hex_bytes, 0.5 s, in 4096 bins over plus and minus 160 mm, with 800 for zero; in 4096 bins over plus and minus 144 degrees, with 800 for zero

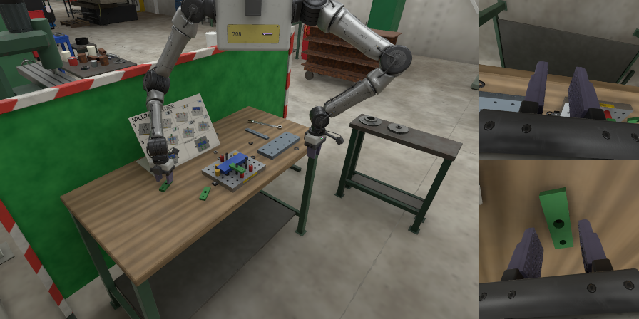R -347 816 1030, 0 100 0, 95 0 -30, 44. L 320 699 1062, 0 100 0, -67 0 -74, 28. Base. Camera 1739, 0 57 82, 100 1 0

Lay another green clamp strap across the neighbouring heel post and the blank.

80380288880080080486E800800800800800800B3D800800800
